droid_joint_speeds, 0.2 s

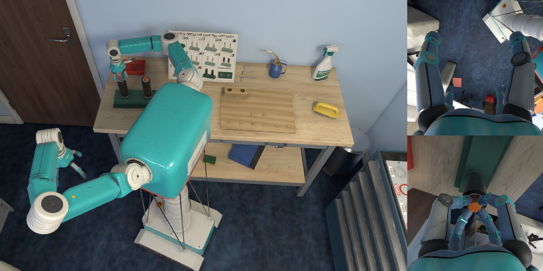R joints 62 62 -58 87 84 -89 -53, 506 -352 192, 0 1 -100, 0 100 1, 17, tips 0 -16 121, 14 0 121, 0 14 120, -15 0 121. L joints 148 91 -127 133 -57 80 -35, 291 307 391, 0 1 -100, 1 -100 -1, 126, tips 0 73 123, 73 0 123, 0 -73 123, -73 0 123. Torso joints 599. Base. Camera -418 675 1552, 21 -53 -83, -91 -40 3

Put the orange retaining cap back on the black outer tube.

[0.02, 0.00, 0.01, 0.00, 0.01, -0.02, 0.00, 0.99, 0.000, 0.000, 0.000, 0.000, 0.000, 0.000, 0.000, 0.000, 0.000, 0.000, 0.000, 0.000, 0.00, 0.00, 0.00, 0.00, 0.00, 0.00, 0.00, 0.00, 0.000, 0.000, 0.000, 0.000, 0.000, 0.000, 0.000, 0.000, 0.000, 0.000, 0.000, 0.000, 0.000, 0.000, 0.000, 0.00]
